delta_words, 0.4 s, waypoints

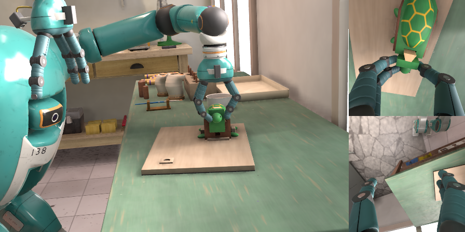R -215 102 768, 0 100 0, 28 0 96, 126, tips 0 -75 146, 12 74 147, -12 74 147. L 90 256 1071, -1 100 2, 100 1 7, 31, tips 0 26 145, 12 -25 146, -12 -20 146. Base. Camera 1122, -2 23 97, 100 8 0

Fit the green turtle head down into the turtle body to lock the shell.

R right 0 L down 2 away 1 tipaway 0 close 15t500485495i500513497m500511497
